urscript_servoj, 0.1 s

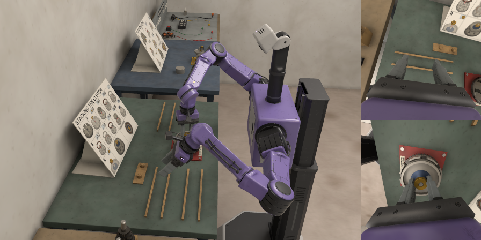R joints 126 16 68 101 97 90 -60, 419 10 93, 0 0 -100, 95 31 0, 31. L joints 154 91 47 132 50 91 16, 481 337 156, 64 -1 -77, 0 -100 0, 64. Torso joints 615. Base. Camera 332 1481 1065, 7 -85 -52, -100 -8 1
servoj([2.2058, 0.2750, 1.1946, 1.7704, 1.6899, 1.5624, -1.0419]) # right
rq_move(170) # right
servoj([2.6905, 1.5882, 0.8193, 2.3015, 0.8779, 1.5855, 0.2718]) # left
rq_move(80) # left
set_torso([0.615])
set_base([0.000, 0.000, 0.0000])

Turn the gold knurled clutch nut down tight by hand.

servoj([2.2181, 0.2687, 1.1817, 1.7688, 1.7077, 1.5510, -0.4084]) # right
rq_move(255) # right
set_base([0.000, 0.000, 0.0001])
